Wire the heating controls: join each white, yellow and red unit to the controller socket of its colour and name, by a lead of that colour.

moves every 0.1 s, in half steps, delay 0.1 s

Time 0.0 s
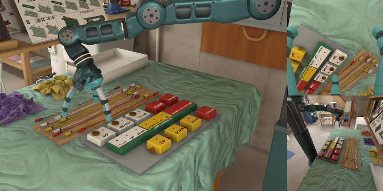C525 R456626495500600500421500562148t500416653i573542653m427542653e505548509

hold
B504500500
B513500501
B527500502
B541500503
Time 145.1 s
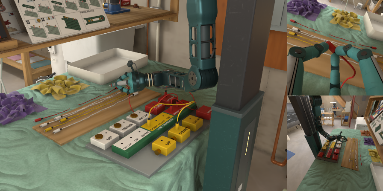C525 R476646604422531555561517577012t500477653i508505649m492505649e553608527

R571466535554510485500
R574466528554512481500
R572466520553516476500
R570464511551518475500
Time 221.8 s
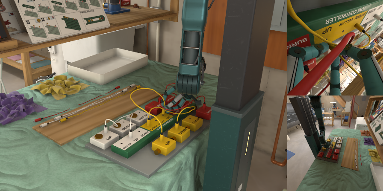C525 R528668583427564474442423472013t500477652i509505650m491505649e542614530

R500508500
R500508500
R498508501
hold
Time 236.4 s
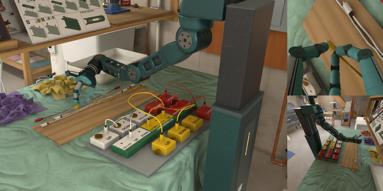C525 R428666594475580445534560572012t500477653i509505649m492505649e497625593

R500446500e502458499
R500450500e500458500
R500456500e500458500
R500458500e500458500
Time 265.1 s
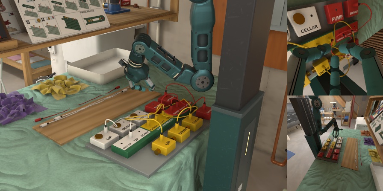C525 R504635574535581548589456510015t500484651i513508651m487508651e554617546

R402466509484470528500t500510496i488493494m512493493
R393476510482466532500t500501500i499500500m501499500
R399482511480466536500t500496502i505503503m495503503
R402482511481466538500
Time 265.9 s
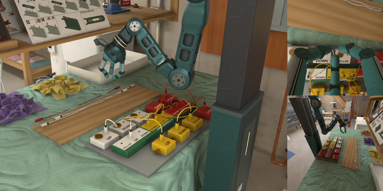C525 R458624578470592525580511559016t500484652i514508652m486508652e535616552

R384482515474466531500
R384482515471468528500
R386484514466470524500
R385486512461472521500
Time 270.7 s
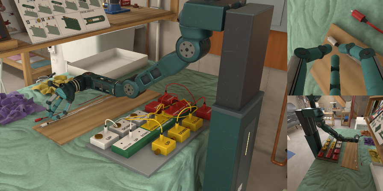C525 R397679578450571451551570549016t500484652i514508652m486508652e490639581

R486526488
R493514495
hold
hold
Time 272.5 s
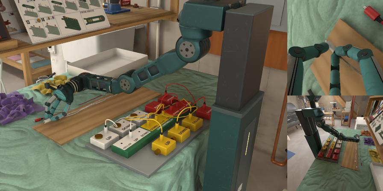C525 R404675575460571442540570559011t500477652i508505649m492505649e490637584

R592478494499460498500
R559490494499474498500
R523496497
hold
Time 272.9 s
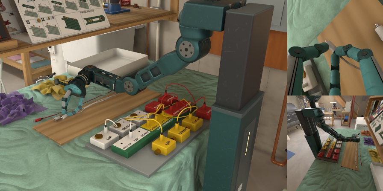C525 R419671573474571435526570566011t500477652i508505649m492505649e493639585

hold
hold
R500494500
R500484500e500484500
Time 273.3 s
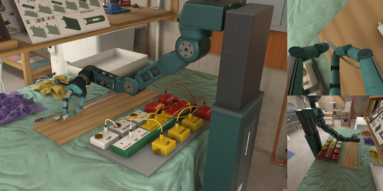C525 R419670573474571435526570566011t500477652i508505649m492505649e493639585

R500472500e500468500
R500460500e500458500
R500452500e500458500
R500448500e500460500
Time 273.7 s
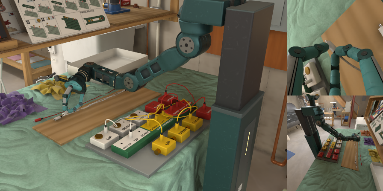C525 R419664573474571435526570566011t500477652i508505649m492505649e492632585

R500452500e502460499
R502458499e502460499
R502460499e500458500
R500458500e500456500
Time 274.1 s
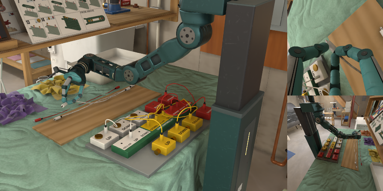C525 R419654573474571435526570566011t500477652i508505649m492505649e493623585

R500456500e500456500
R500458500e500456500
R500458500e500456500
R500456500e500456500
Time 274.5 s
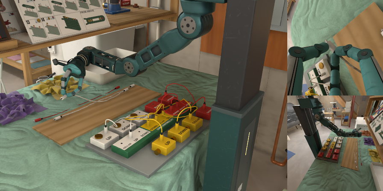C525 R419645573474571435526570566011t500477652i508505649m492505649e493614585

R500456500e500456500
R500458500e500456500
R500456500e500458500
R500458500e500458500
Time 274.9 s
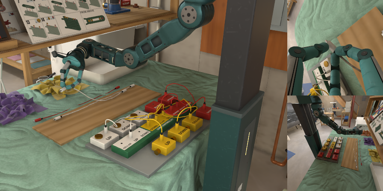C525 R419636573474571435526570566011t500477652i508505649m492505649e493605585

R500458500e500458500
R500458500e500458500
R500460500e500458500
R500466500e500458500
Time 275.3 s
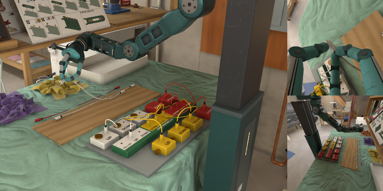C525 R419627573474571435526570566011t500477652i508505649m492505649e493596585

R500478500e500464500
R500490500e500482500
Re500496500
hold
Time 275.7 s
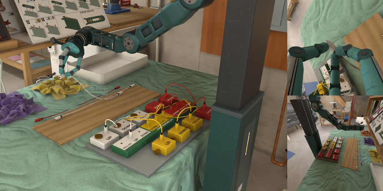C525 R419623573474571435526570566011t500477652i508505649m492505649e493591585

hold
R507498492521500507500
R514498486541500513500
R529502472551500513500
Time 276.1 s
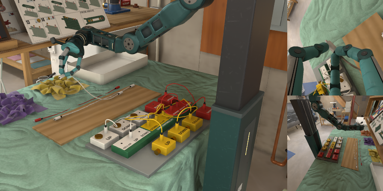C525 R420624573472576442524565573011t500477652i508505649m492505649e496597581

R540506461553502509500
R558518444552508502500
R574528429552512495500
R586536419546514487500
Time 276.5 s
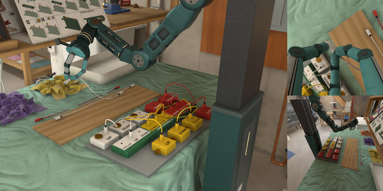C525 R429627565467591475525534591011t500477652i508505649m492505649e507611565

R591540415539514482500
R594546416535514477500
R591548418531512475500
R589550419532508472500
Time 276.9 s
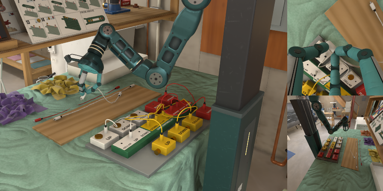C525 R449636548480598505537503593011t500477652i508505649m492505649e521619550

R590552421534506468500
R587554423538504467500
R584558426541502465500
R570558434547502466500
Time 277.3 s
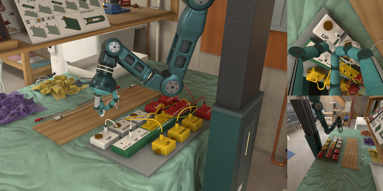C525 R468647532502595531538471588011t500477652i508505649m492505649e529621541

R555558447549500469500
R537560460549498474500
R523560474547498478500
R512544486533498487500
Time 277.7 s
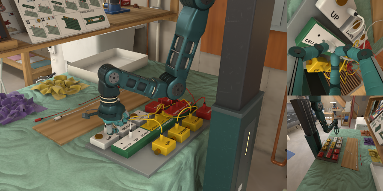C525 R479660523521576562527435571010t500477652i508504648m493504649e525619532

R505518496513500494500
R501504502502500499500
hold
R500500500
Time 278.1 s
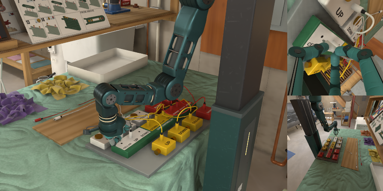C525 R480663522524568570524426563010t500477652i508504648m493504649e524619530

hold
R497504500506500498500
R494510499515500493500
R496512501514500492500
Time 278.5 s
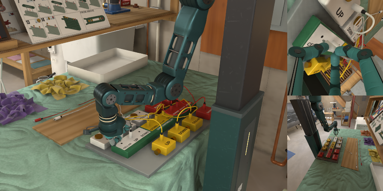C525 R480664522525565572523424561010t500477652i508504648m493504649e522618529

R498510501
R504510505502500499500
R509510508
R508510507
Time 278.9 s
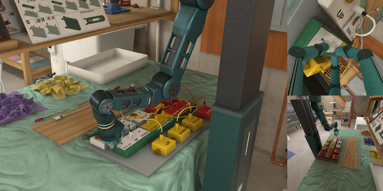C525 R480666523527561575520421557010t500477652i508504648m493504649e522618528

R502508499
R498508494
R497508492
R498508494
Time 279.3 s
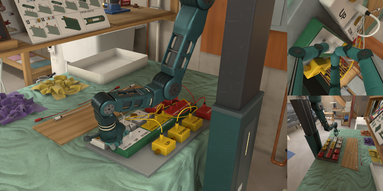C525 R480668523527561575521421557010t500477652i508504649m493504649e522617528

hold
hold
hold
Rt500505500i507504504m493504504
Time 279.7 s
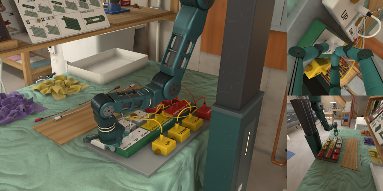C525 R480668522527561575521420557010t500477652i508504649m493504649e521617528

Rt500503499i503501502m497501502
Rt500507497i497499499m503499499
Rt500502500i506503502m494504502
R500498500494500502500
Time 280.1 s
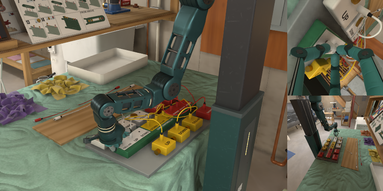C525 R480669522527561575521421557009t500482651i509505650m491505650e522617528

R500494500484498505500t500499502i508505503m491505503
R498494501482498506500i504502501m496502501
hold
hold
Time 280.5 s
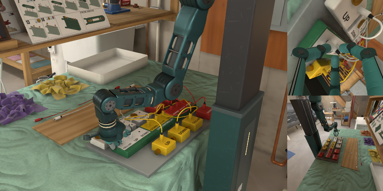C525 R480668522524568569523427565021t500482652i516509652m484509652e524619531

hold
Rt500495500i484491493m516491493
Ri481489489m519489489
Ri482489488m518489488
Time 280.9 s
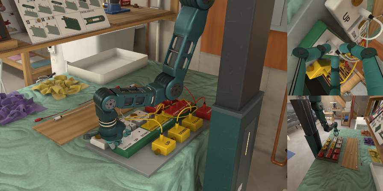C525 R480668522524568569523427564012t500480652i510506650m490506650e524619531

Ri483490487m517490487
hold
hold
hold
hold
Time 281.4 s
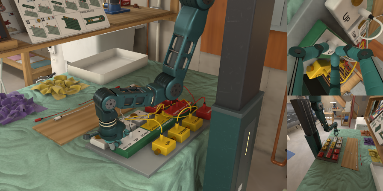C525 R480668522524568569523427564012t500477652i508505649m492505649e524619531

hold
R501508502
R504516505
R504522505
R501522504
R501520504
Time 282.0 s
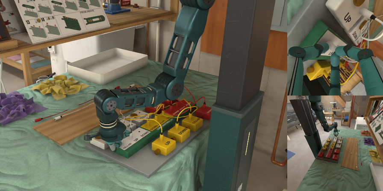C525 R480669522524568569523427564011t500477652i508505648m492505648e524619531

hold
hold
R501506504
R500494503
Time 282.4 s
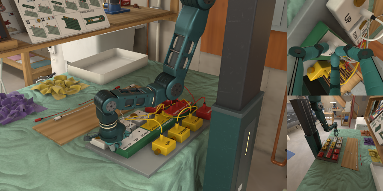C525 R480670522524568570523426564011t500477652i508505648m492505648e524619531

R500492503
R500494500
hold
hold
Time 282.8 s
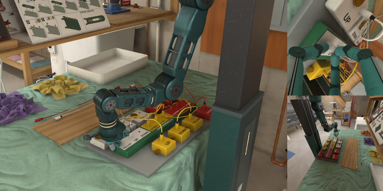C525 R480669522524568569522427564010t500477652i507504648m493504648e525619531

hold
hold
R498494497
hold
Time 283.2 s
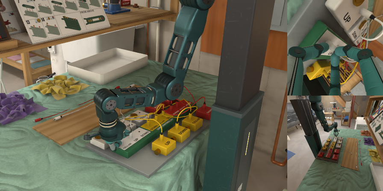C525 R480669522524568569522427564010t500477652i507504648m493504648e524619531

hold
hold
R500494497
hold
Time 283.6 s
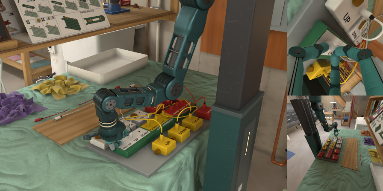C525 R480669522524568569522427564010t500477652i507504648m493504648e524619531

hold
hold
R499486498
R500478500
R500474500
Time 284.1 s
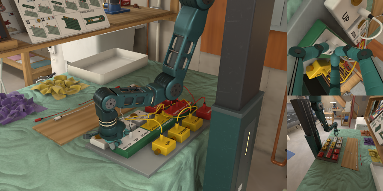C525 R480666522524568569523427564010t500477652i507504648m493504648e524619531

R502478499
R502486499
hold
hold
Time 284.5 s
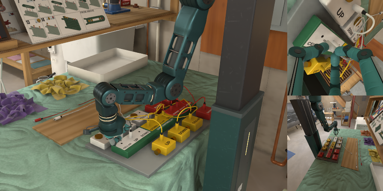C525 R480663522524568569523427564010t500477652i507504648m493504648e524619530

hold
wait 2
R500504503
hold
hold
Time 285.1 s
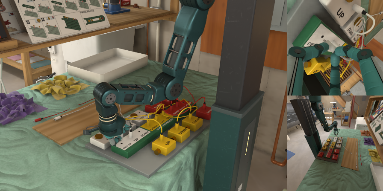C525 R480664522524568569523427564010t500477652i507504648m493504648e524619531

hold
R498504497510500497500
R495510494519500492500
R495512494516500495500
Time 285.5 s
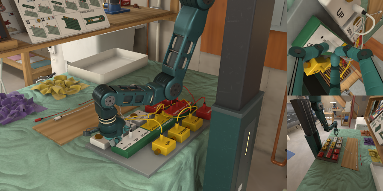C525 R479664522526563574521422559010t500477652i507504648m493504648e522618528

R499510498
R505510503
R509510508
R508512507
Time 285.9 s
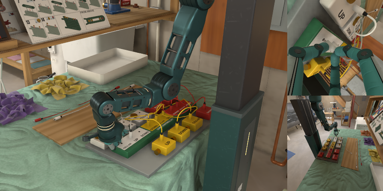C525 R480667522526560575520420557010t500477652i507504648m493504648e522617528

R501512502
R499516498
R500518500
R501522502
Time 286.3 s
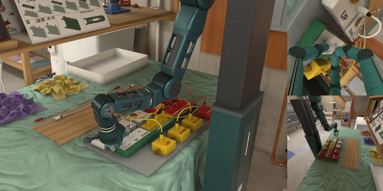C525 R480669522526560575520420557010t500477652i507504648m493504648e522617528

R502522503499500498500
hold
R502520506
hold
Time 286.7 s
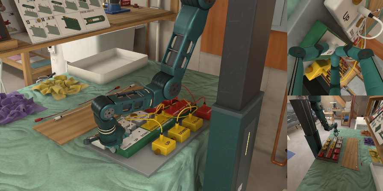C525 R480670522526560576520420556011t500477652i508505648m493504648e521617527

R502520506
R502518506
R502506503
R501496502
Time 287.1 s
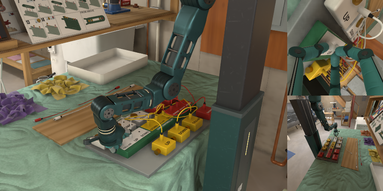C525 R480670522526560576520420556011t500477652i508505648m493504648e521617527

R501494502
R501494502
hold
hold
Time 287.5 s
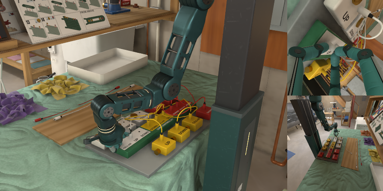C525 R480669522527560575520420557010t500477652i507504648m493504648e522618528

hold
R499500498t500504500i508504504m492504504
R499502498t500502499i505503503m495503503
Rt500506498i500500501m501500501
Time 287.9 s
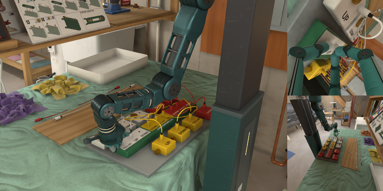C525 R480669522527560575520420557012t500479652i510506650m490506650e522617528

R499498496t500502500i506503503m494504503
R491482476
R481462454502502499500
R470446430503502498500
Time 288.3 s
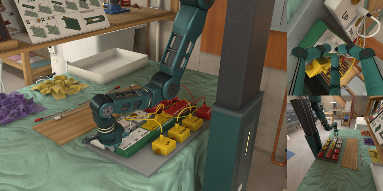C525 R478665518527560575520420557019t500481652i515509652m485508652e518615524

R464436416506502495500
R462430410509504495500
R465426413509504495500
R471420418509506495500
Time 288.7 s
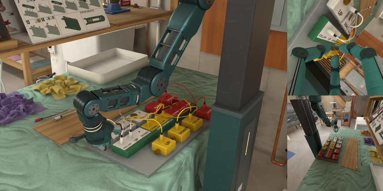C525 R471651500530555578518416552020t500481652i516509653m484509653e505602509

R476416425511506494500
R482414432511506494500
R489420445511504494500
R498450468508502497500
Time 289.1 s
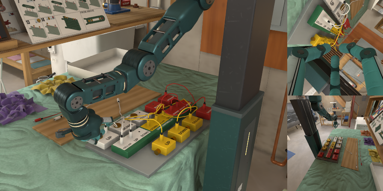C525 R467634486536547581517412544020t500481652i516509653m484509653e495581494

R500480490
hold
hold
hold
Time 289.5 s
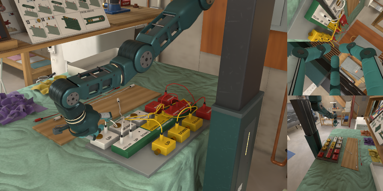C525 R467631485536546581516411543020t500481652i516509653m484509653e494578492

hold
R494502515515490516500t500501500i498499499m502499499
R486504534525478531500t500506498i491495496m509495496
R477512551523466538500t500501500i498499499m502499499
